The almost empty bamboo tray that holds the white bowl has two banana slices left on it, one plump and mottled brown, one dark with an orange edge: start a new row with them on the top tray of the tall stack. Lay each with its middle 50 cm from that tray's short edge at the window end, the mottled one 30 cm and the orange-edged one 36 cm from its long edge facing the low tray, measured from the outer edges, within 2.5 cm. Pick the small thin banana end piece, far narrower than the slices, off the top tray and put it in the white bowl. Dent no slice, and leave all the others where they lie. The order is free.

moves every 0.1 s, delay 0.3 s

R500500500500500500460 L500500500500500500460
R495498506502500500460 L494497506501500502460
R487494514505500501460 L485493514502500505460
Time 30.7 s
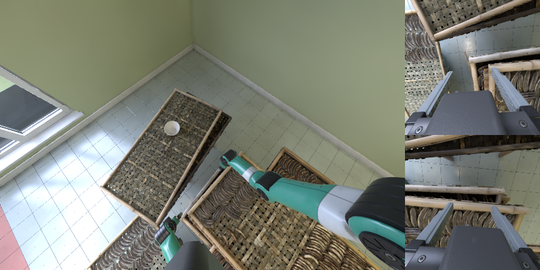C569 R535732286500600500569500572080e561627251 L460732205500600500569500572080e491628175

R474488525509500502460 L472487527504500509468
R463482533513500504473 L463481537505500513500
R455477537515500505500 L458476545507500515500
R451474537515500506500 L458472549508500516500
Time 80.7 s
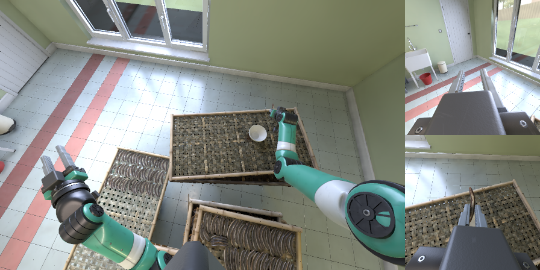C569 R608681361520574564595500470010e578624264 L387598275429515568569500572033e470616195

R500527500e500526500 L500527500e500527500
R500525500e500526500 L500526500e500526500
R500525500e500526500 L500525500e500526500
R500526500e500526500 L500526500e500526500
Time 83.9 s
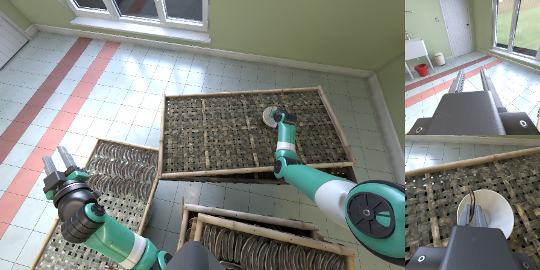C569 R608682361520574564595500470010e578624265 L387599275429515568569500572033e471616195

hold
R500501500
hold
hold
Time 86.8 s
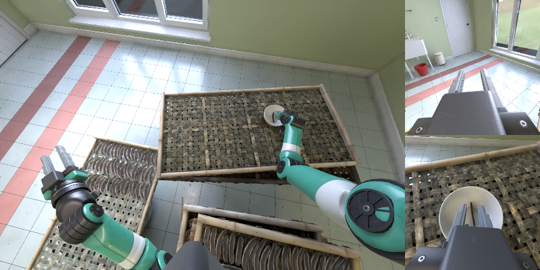C569 R617680359523570567595500468024e581624263 L387598275429515568569500572033e470616195

R499477496
hold
hold
R500499500
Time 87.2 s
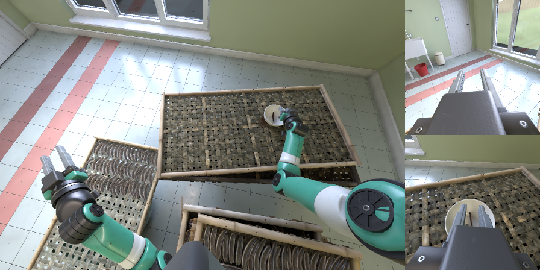C569 R617666356526556579595500468024e577627253 L387598275429515568569501572033e470616195

hold
hold
hold
hold
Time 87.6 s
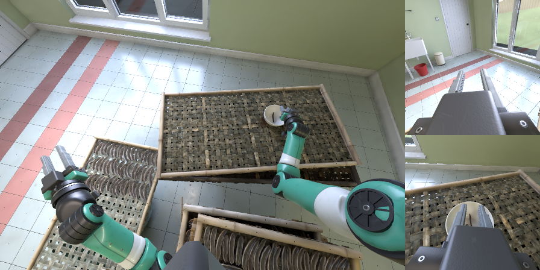C569 R616664356526555579595500468024e576628251 L387598275429515568569500572033e470616195

hold
hold
hold
hold
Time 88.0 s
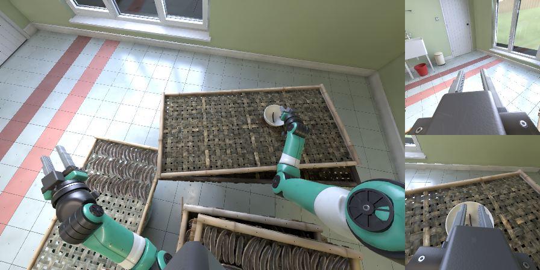C569 R616664356526555579595500468024e576628251 L387598275429515568569500572033e470616195

hold
hold
hold
hold
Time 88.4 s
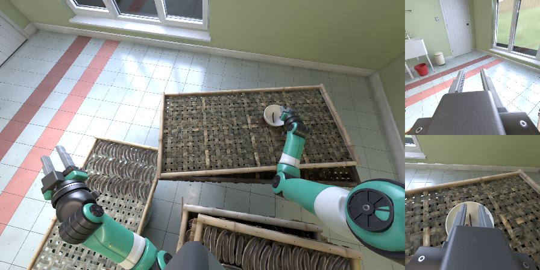C569 R616664356526555579595500468024e576628251 L387598275429515568569500572033e470616195

done
